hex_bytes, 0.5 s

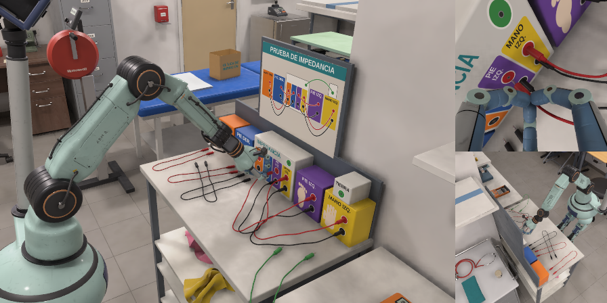R 142 733 1212, 67 72 16, -58 65 -49, 3, tips 0 -10 130, 9 3 133, -9 3 133. Camera 1677, 0 47 88, 100 -1 0

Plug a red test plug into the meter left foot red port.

7E47A887F8427E8812FFF800800800800800800800800800
